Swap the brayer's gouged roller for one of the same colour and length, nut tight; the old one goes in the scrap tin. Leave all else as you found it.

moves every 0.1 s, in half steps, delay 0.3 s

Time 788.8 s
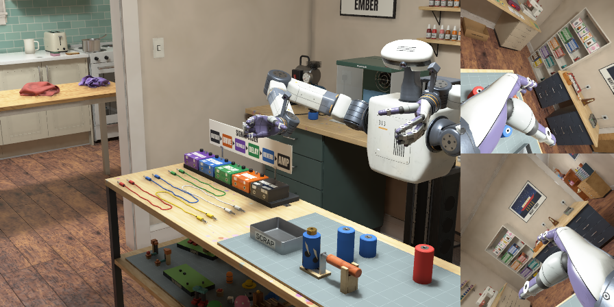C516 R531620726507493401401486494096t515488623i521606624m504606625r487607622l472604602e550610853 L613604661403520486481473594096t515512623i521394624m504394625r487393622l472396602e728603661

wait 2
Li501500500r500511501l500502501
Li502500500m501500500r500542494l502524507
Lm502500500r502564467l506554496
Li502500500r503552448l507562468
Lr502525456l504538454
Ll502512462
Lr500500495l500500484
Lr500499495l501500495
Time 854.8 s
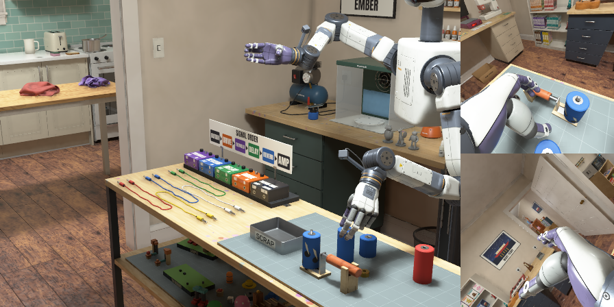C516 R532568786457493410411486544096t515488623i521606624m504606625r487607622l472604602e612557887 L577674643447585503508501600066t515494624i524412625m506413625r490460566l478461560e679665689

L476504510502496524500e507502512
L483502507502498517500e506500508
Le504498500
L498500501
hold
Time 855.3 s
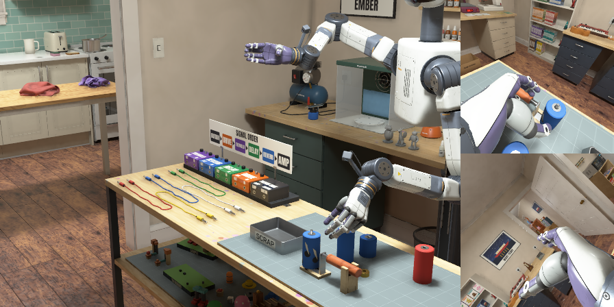C516 R532568786457493410411486544096t515488623i521606624m504606625r487607622l472604602e612557887 L569674646428569503504500600066t515494624i524412625m506413625r490460566l478461560e681665692

hold
hold
L491506500
L482514500e487502500
L470526503e479502491
L462534500t500498500i500501500e475502491
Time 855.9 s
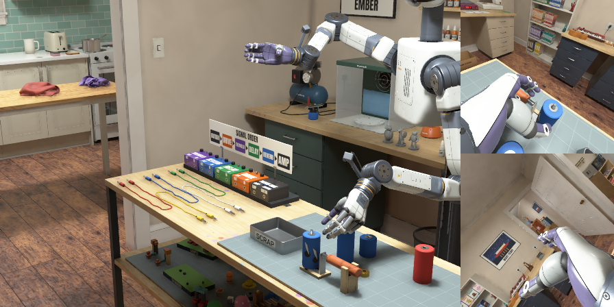C516 R532568786457493410411486544096t515488623i521606624m504606625r487607622l472604602e612557887 L568675646427568503504500600066t515494624i524412625m506413625r490460566l478461560e681665692

L462536500t500493500i500503500m500502500r500500499e470502498
L469532501500498500500t500496500i500504500m500503500r499500500e473502505
L479522502t500494500i500504500m500504500r500500499
L487512500t500499500i500501500m501500500r500500501
Lt500501500i500501500m500501500
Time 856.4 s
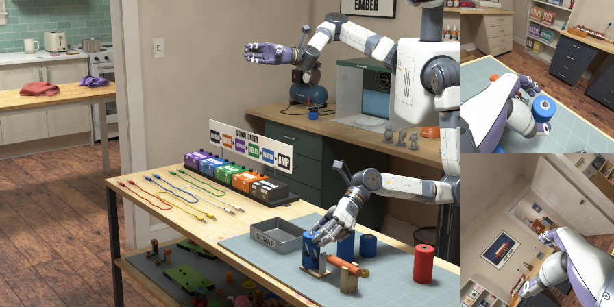C516 R532568786457493410411486544096t515488623i521606624m504606625r487607622l472604602e612557887 L559683646427569503504500600059t515489624i524415625m506415625r490460566l478461560e675665692

hold
L500500500m500501500
Lt500488500i500512500m500511500
Lm500512500
Lt500488500i500512500m500512500
Lt500498500i500498500m500500499r500500499
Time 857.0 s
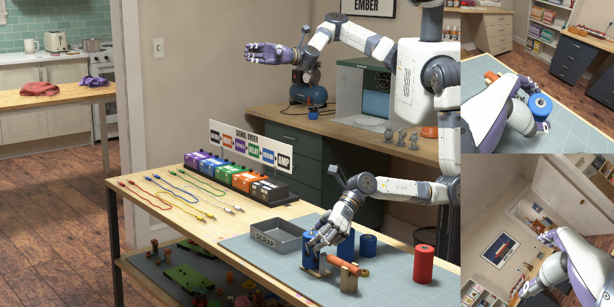C516 R532568786457493410411486544096t515488623i521606624m504606625r487607622l472604602e612557887 L558684646427568502503500600058t515489624i524417625m506417625r490460566l478461560e673666692

Lt501491498i499500499m500502498r500500497l501499498
Lt501484497i499503499m500504497
L500498500i499505499m500507498r500500497l501499497
L500492500t501485497i500508499m500510498r500500497
L502478499t501485498r500500497l500500498
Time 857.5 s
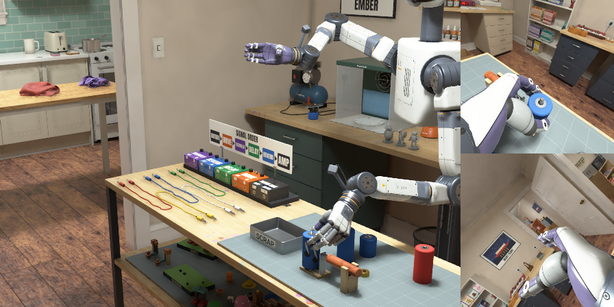C516 R532568786457493410411486544096t515488623i521606624m504606625r487607622l472604602e612557887 L558684646427568503503500600045t515483624i523424625m506422625r490460565l479461558e673666692

L500458500r500500497l500500498
L500440500r500500497l500500498
L500430500
L500426500r500499497l500499498e486494478
L500422500e481494474
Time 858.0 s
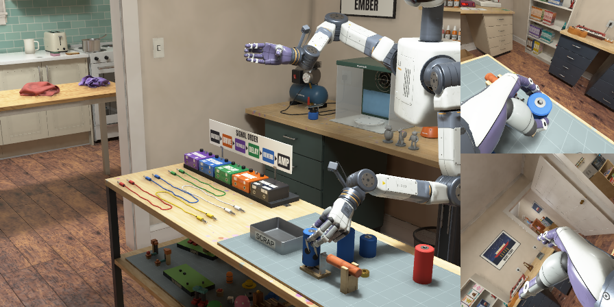C516 R532568786457493410411486544096t515488623i521606624m504606625r487607622l472604602e612557887 L558677646427569502503500600044t515483624i524425625m506423625r490460560l479460555e672665691

L500420500e477494474
L500420500t502484497r500499499l500499498e472494477
L500430500
L500446500
L500468500r499499499
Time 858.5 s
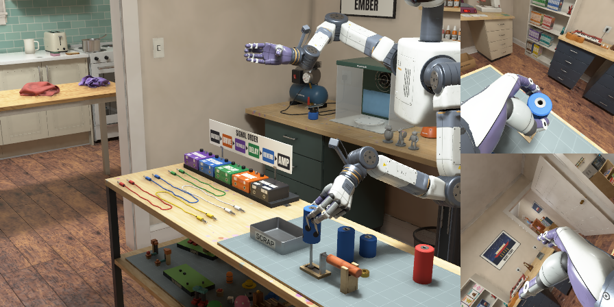C516 R532568786457493410411486544096t515488623i521606624m504606625r487607622l472604602e612557887 L558658646427569503503500600044t515483624i524425625m506423625r490459557l478459552e667664685

L500484500
hold
hold
L498500513500502500500
L493500529
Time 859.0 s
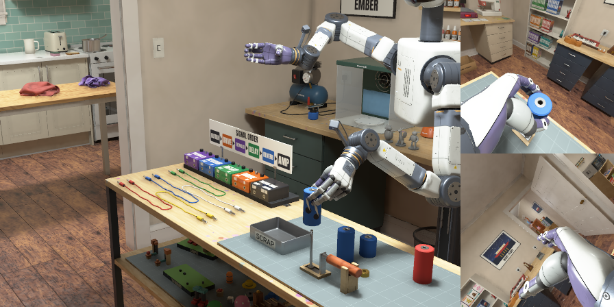C516 R532568786457493410411486544096t515488623i521606624m504606625r487607622l472604602e612557887 L558651646427569503503500600044t515483624i524425625m506423625r490458556l478458551e663663683

L483498552500504500500
L475498572500506500500e480506526
L469498594500508500500e473506535
L465500605502508499500e472502524
L464504610502508499500e470498516
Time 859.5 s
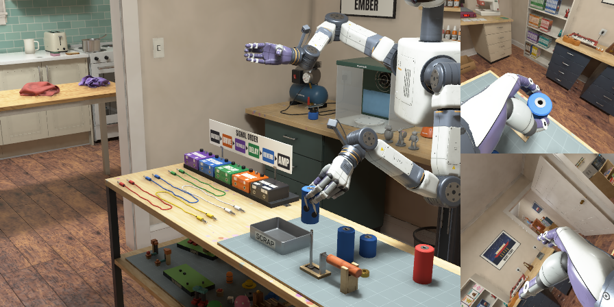C516 R532568786457493410411486544096t515488623i521606624m504606625r487607622l472604602e612557887 L555651655427569504506500600044t515483624i524425625m506423625r490458556l478458551e661664687

L464514603502508499500e475496500
L470538589e489498497
L478562569501506497500e504502507
L485578549e518506517
L490578532500504500500e523508517
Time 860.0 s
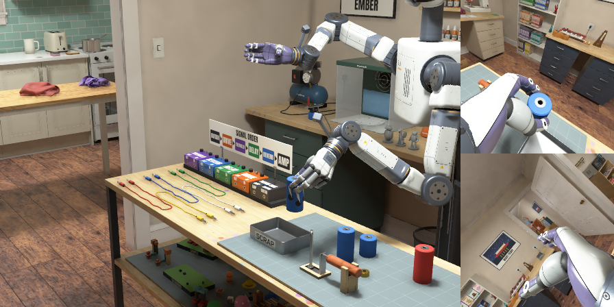C516 R532568786457493410411486544096t515488623i521606624m504606625r487607622l472604602e612557887 L547653678428569509512499599044t515483624i524425625m506423625r490458556l478458551e655664691

L496560518e520504503
L498538510e510500490
L501518502e505498488
hold
hold
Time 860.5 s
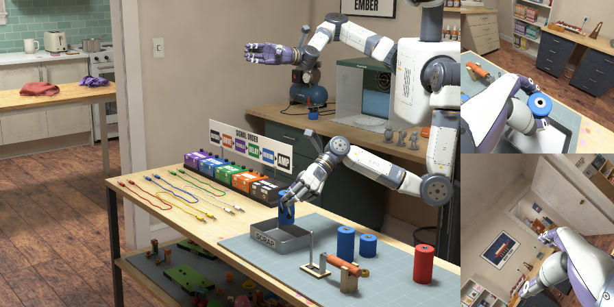C516 R532568786457493410411486544096t515488623i521606624m504606625r487607622l472604602e612557887 L544670688429569511514499599044t515483624i524425625m506423625r490458556l478458551e659665693

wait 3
L500498500
hold
L500498500
hold
L500498500
